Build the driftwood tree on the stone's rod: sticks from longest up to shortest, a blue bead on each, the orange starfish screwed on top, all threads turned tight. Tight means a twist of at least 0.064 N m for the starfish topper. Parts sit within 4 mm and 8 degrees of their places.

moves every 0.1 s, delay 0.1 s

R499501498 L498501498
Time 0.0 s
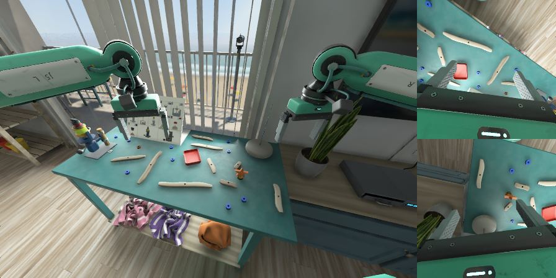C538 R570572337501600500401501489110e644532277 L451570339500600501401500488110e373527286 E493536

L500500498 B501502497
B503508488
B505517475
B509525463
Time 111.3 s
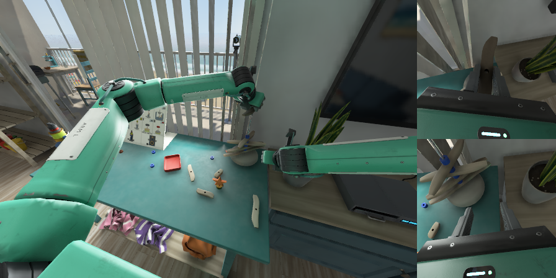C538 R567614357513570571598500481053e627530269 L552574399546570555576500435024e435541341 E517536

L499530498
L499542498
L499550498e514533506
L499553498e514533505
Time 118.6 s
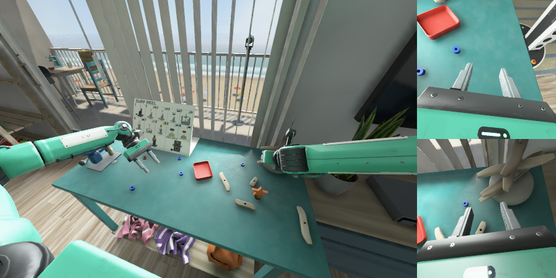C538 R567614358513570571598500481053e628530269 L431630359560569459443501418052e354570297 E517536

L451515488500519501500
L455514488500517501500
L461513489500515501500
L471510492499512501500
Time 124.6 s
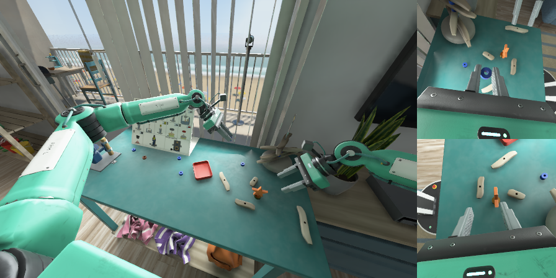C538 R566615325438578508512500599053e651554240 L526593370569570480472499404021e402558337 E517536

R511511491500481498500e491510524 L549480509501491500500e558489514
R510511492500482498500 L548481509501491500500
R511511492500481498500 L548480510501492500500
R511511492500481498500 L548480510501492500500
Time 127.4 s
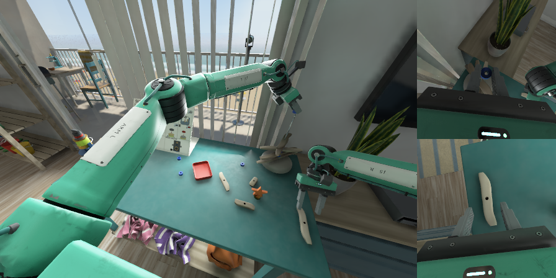C538 R592638311484585450405500530053e643560257 L593569385571570506508500400021e468539336 E517536

L501502497
L499503496
L499503494
L499503493500501500500
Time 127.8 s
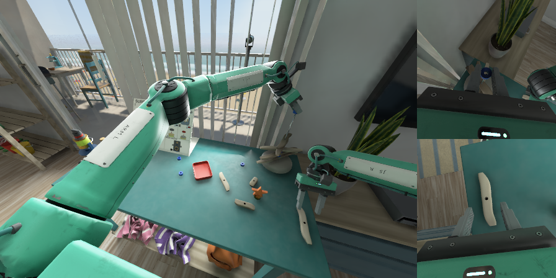C538 R592638311484585450405500530053e643560257 L595570386571570507509500400021e470540335 E517536

L499503493
L499504494
L499504493
L499505493
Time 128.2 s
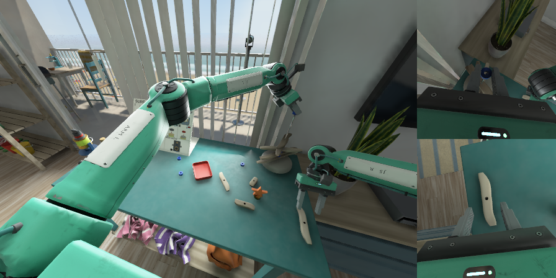C538 R592638311484585450405500530053e643560257 L595571386572570506509500400021e470541335 E517536

L499506493
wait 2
L499504493
L499501493
L500499493
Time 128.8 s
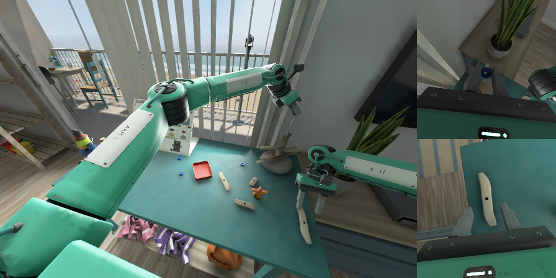C538 R592638312484585450405500530053e643560257 L595571386572569506509500400021e470541336 E517536

L499498493
L499498493
hold
hold
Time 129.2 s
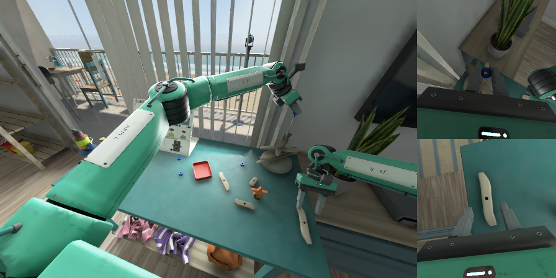C538 R592638311484585450405500530053e643560257 L595571386571570506509500400021e470540335 E517536

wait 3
L498500492
hold
L498500493
hold
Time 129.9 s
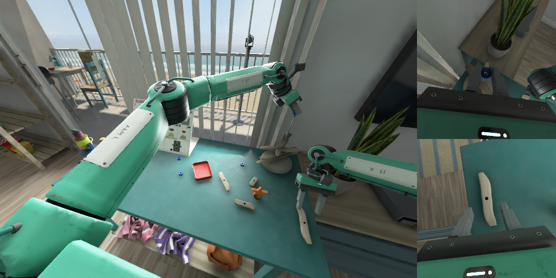C538 R592638311484585450405500530053e643560257 L594571385571570506509500400021e470540335 E517536

hold
hold
L500500494
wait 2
L498501494
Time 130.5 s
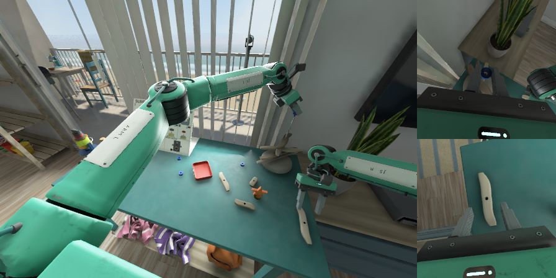C538 R592638311484585450405500530053e643560257 L595571385571570506509500400021e470540335 E517536

L498502494
L499503495
L499503495
L499503494
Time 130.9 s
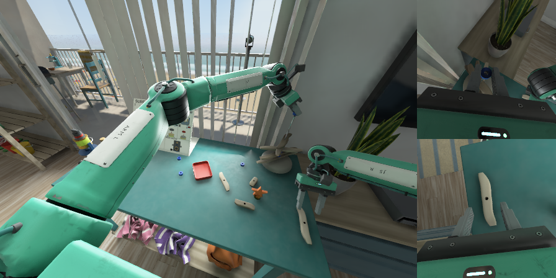C538 R592638311484585450405500530053e643560257 L595572385571570506509500400021e470541335 E517536

L498503495
hold
hold
L499499494
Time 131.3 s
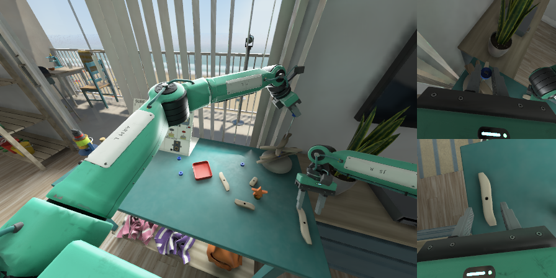C538 R592638311484585450405500530053e643560257 L594573385571570506509500400021e470541336 E517536

hold
R499501498 L499500494
R498505494 L499506495
R496510490 L499513496
R494519484 L498524496
R493526481 L498536496
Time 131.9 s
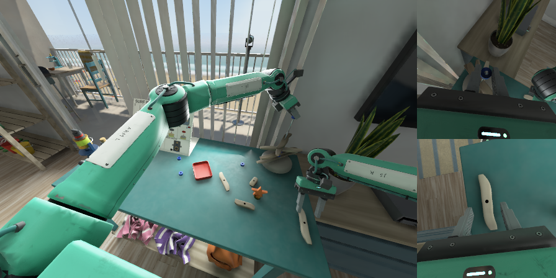C538 R591641309484585450405500530053e643561256 L595577385571570506508500400021e470543336 E517536

R496524486 L498544497
R498517495 L498547497
R499510498 L498543497
R499503499500500500460 L498535497
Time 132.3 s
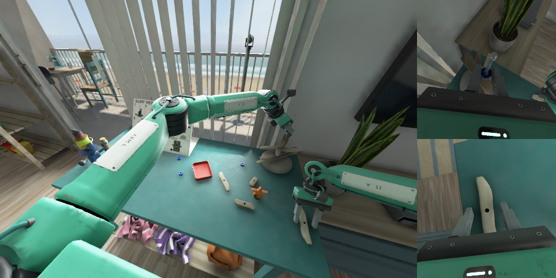C538 R590650304484585450405500530053e644566255 L595599385571570506508500400021e468554338 E517536

R499500499500500500460 L498522497
R499500499500500500460 L498513497
R499500499500500500475 L498504497
hold
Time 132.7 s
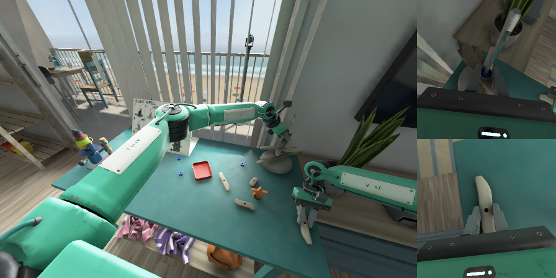C538 R590650304484585450405500530024e644566255 L595606385572570506508500400021e469558339 E517536

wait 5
R498500499
hold
hold
hold
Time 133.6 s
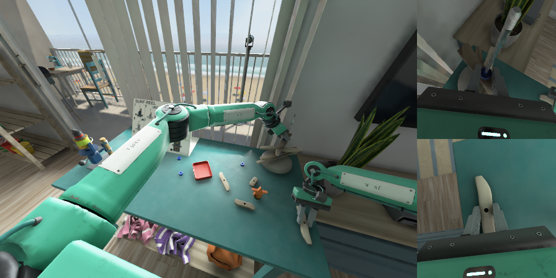C538 R590650304484585450405499530024e644566255 L595606385572570506508500400021e469558339 E517536

L498498498
hold
hold
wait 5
R499497499500502499500 L498499498501500500531
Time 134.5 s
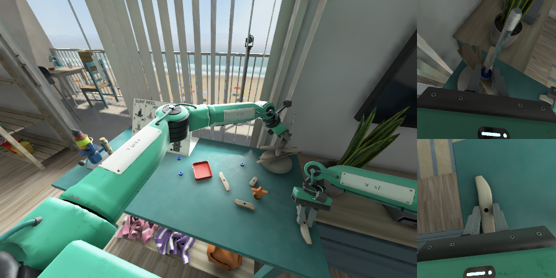C538 R590650304484585450405499530024e644566255 L595606385571570506508500400021e469558339 E517536

R498493499500505499500 L497499497
R498487499500509500500 L493495497
R497482500500514500500 L487489498500499500500
R497478502500517500500 L475484497500498500500
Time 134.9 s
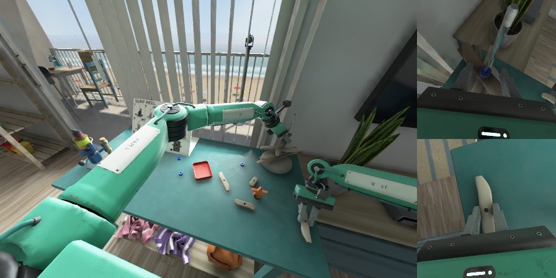C538 R589646304479585451408500540024e645565253 L593605385571570506508500400052e467558339 E517536

R497477503500518500500 L464483497501496500500
R496477506500519500500 L453493500501493500500
R496478509500519500500e497497506 L448505501500490500500
R497479510500519500500e496495508 L446513502500488500500
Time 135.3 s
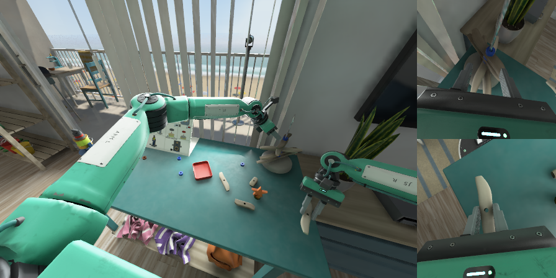C538 R588635308465585460425500566024e649561246 L574602385571570513518500402052e446549342 E517536

R498478510500519500500 L445515501501488500500
R497479510500519500500 L446516500501488501500
R497478511500519500500 L446515500500488501500
R497479511500519501500 L445516499500488501500
